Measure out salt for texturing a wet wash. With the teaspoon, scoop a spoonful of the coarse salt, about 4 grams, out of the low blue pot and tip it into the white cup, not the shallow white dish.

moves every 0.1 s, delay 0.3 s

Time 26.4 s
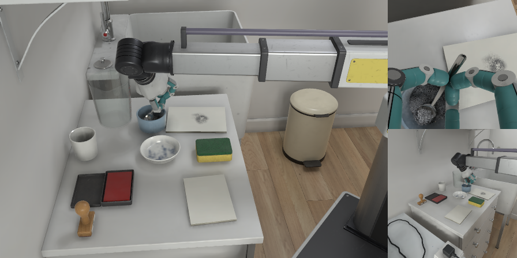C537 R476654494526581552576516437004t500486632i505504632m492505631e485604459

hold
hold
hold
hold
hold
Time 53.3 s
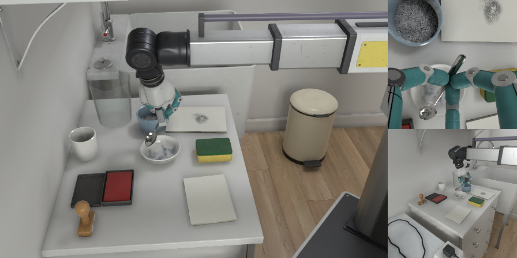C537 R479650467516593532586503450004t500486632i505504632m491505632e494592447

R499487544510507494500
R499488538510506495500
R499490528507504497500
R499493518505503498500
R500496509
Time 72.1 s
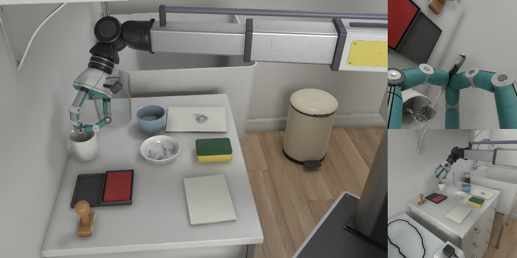C537 R429638436469568434410456498004t500486632i505504632m492505632e473596471

R497479509486503497500
R497478509486503496500
R497478510486503496500
R497478510486502496500
R497479510486502497500
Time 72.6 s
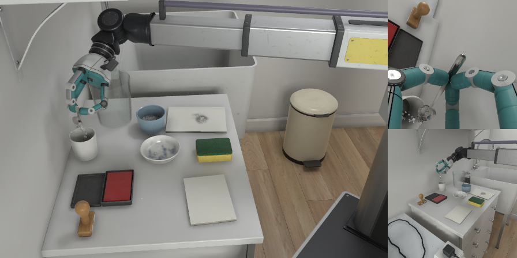C537 R427627440467551421408463515004t500486632i505504632m492505632e472596482

R497481510487501497500
R498486507491501498500
R499491504494500498500
R500494502
R500497501499500500500
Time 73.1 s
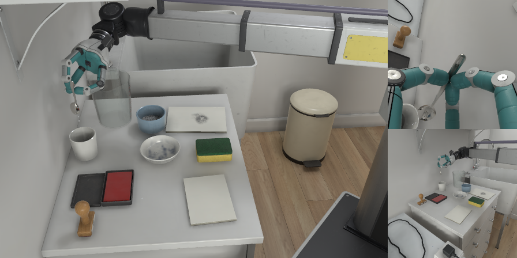C537 R426617444467535412407473525004t500486632i505504632m492505632e471596491

hold
hold
hold
hold
R501504496501500496500
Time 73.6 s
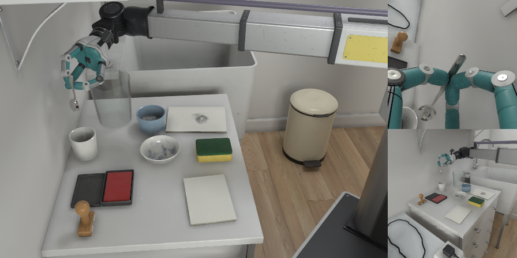C537 R426615445467530411407476527004t500486632i505504632m492505632e470596493

R503509491503500491500
R505514485504500487500
R506518481505501483500
R507520479505502482500
R507520478506502482500
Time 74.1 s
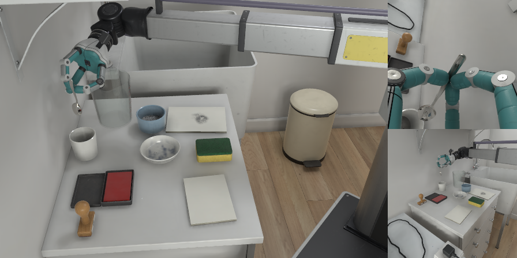C537 R427617443469535411405483526004t500486632i505504632m492505632e470596492

R508520479506503482500
R507520478507504482500
R508519479507504482500
R508517478508504483500
R509517479509505483500
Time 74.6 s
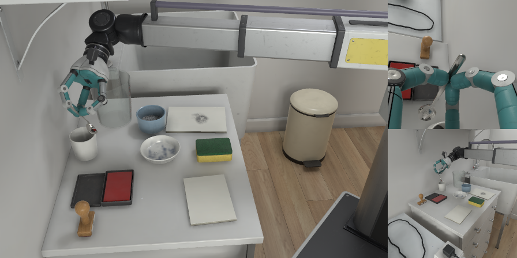C537 R430628432480551417405512530004t500486632i505504632m492505632e467596480

R510517479509506484500
R510517480509507484500
R510517480510507485500
R511516481510508485500
R512515481511509486500
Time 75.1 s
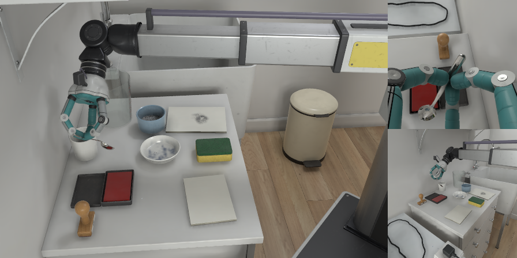C537 R435637421491567426416534542004t500486632i505504632m492505632e466596465

R513514482511509487500
R513513482511509487500
R514513483512510488500
R514512484512511489500
R515511485512511490500
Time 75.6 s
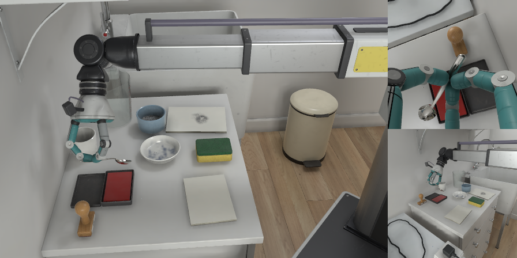C537 R441645413499579439432544559004t500486632i505504632m492505632e466596449

R515510486512511490500
R516510486513512491500
R517509487513513492500
R518508487513513494500
R517507488513513494500
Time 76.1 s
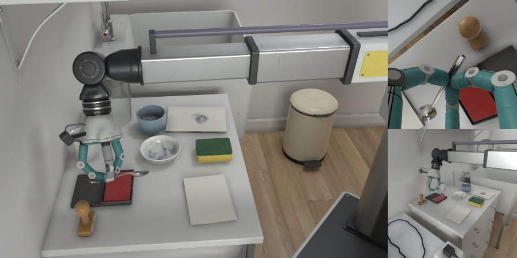C537 R449652404506591458458540581004t500486632i505504632m492505632e470596433

R516505490512512495500
R515504491511511497500
R512503494508508498500
R508502496505505499500
R503501499503502499500
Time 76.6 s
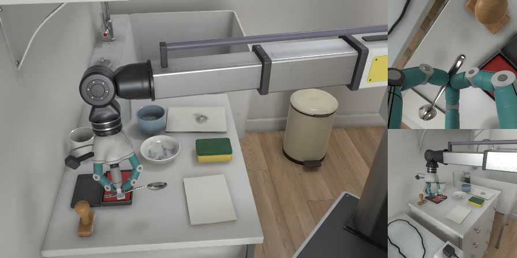C537 R458656399509597478482524595004t500486632i505504632m492505632e476596417

hold
hold
hold
R500502500
R500509500e500509501
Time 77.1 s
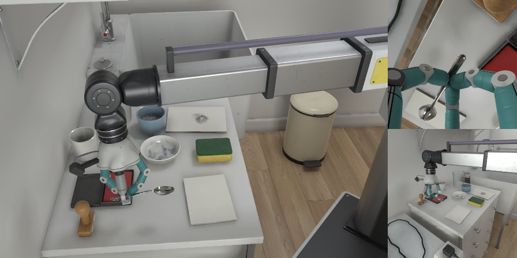C537 R461656397510598484488517598004t500486632i505504632m492505632e479596411

R500517500e500517501
R500524500e501522500
R500528500e501523499
R500529500e501523499
R500528500e501523500
R500524500e500523501
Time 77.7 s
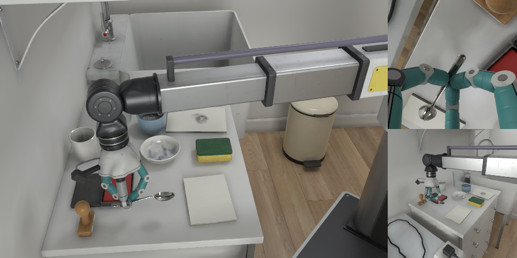C537 R461661397510598484488517598004t500486632i505504632m492505632e479602411

R500516500e499517502
hold
hold
hold
R500500500
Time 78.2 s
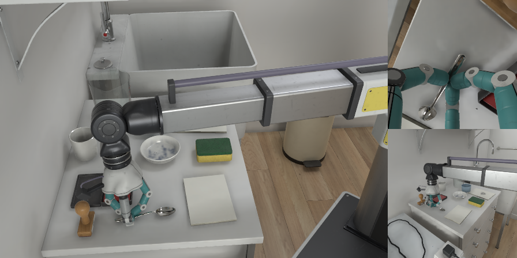C537 R461674397510598484488517598004t500486632i505504632m492505631e479614411

hold
Ri498497497m502499498
Rt500500499i503500499m498501500
Rt500496500i510504501m494504501
Rt500495500i512505501m492504501
Rt500495501i510505501
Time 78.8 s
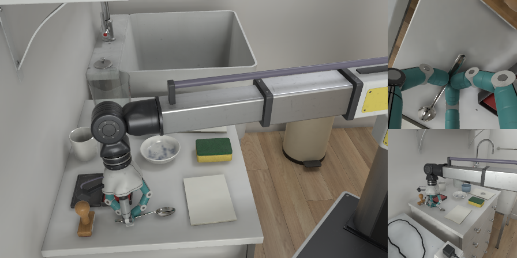C537 R461674397510598484488517598004t500486632i505504632m492505631e479614411

Ri505503500
Rt500499500
hold
hold
hold
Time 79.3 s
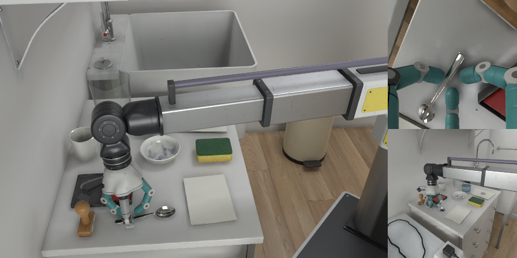C537 R461674397510598484488517598022t500481632i517510632m484509632e479614411

R500498500
R500491500e500492501
R500483500e500483501
R500477500e500479501
R500476500e500477501
R500480500e501481501
R500489500e501489501
hold
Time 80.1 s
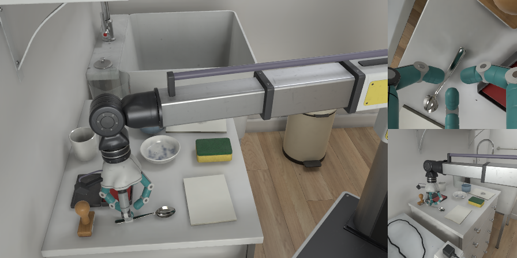C537 R461668397510598484488517598022t500481632i517510632m484509632e479608411

hold
hold
hold
R501500501500501504500t500498500i502501500m497502500
R502501504500502507500t500494500i505503500m494504500
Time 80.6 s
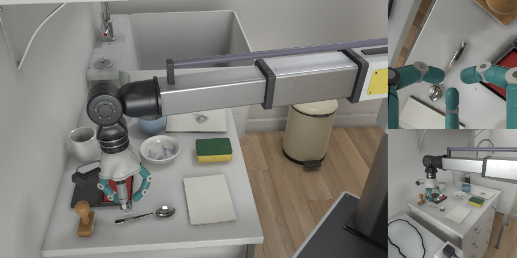C537 R461663397510598484488517598022t500481632i517510632m484509632e479602411

R504501506500502512500t500491501i508505501m492505501
R504500508500502515500t500489501i509505501m491505501
R506497508500502517500t500489504i510506504m490506504
R505495509500502517500t500489508i510506508m490506508
R505493509500502517500t500490510i509505510m490506511
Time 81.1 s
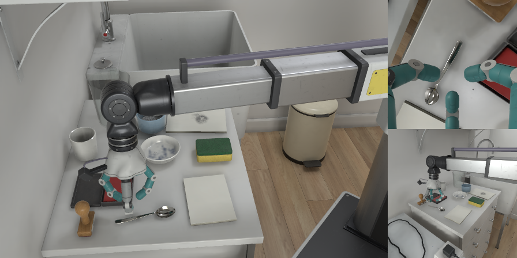C537 R461663399497599484489515598037t500473633i523513633m477513633e486603413

R504491509500502517500t500490509i510506510m492504509
R505489509500502517500t500490505i509505506m491505506
R505487508500501517500t500490503i509505503m491505503
R505485508501501517500t500489501i509505501m490506501
R504484509501501517500t500489500i510506500m490506500
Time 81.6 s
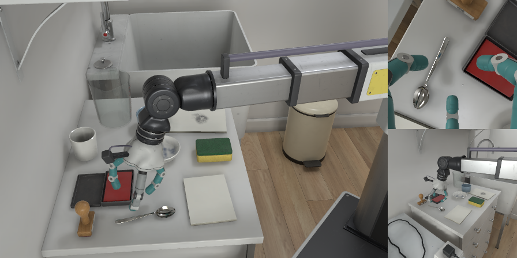C537 R463660404467593485488511599072t500456645i539522645m462522645e506602417

R504483508500501516500t500488500i510506500m490506500
R503484507500500514500t500489500i510506500m490506500
R502487505500500510500t500488500i510506500m490506500
R501491504500500507500t500489500i510506500m490506500
Rt500488500i510506500m490506500
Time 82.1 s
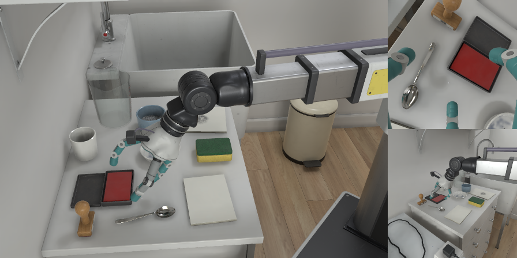C537 R464651408441580487487507599106t500438647i553530647m447530647e524602420

Rt500491500i510505500m490506500
Rt500493500i507504500
hold
hold
hold
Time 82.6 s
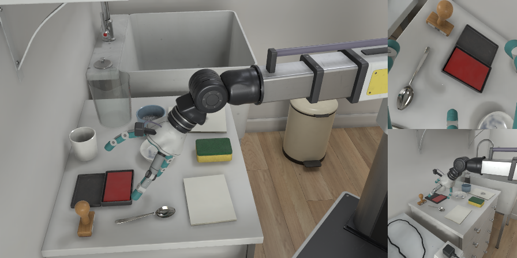C537 R465648409435574487486506599142t500421647i569540647m431540647e529602422

hold
hold
hold
hold
hold
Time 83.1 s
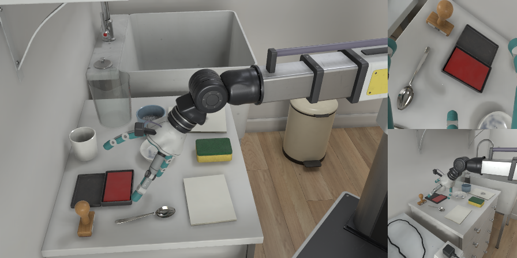C537 R465648409435574487486506599142t500418647i571541647m429541647e529602422

hold
hold
hold
hold
hold
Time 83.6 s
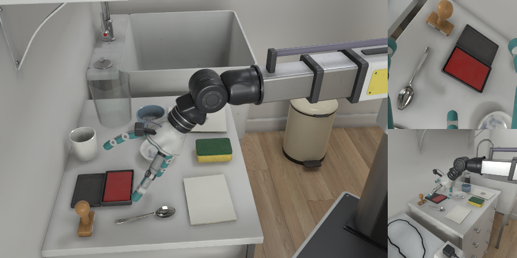C537 R465648409435575487486506599142t500418647i571541647m429541647e529602422

done
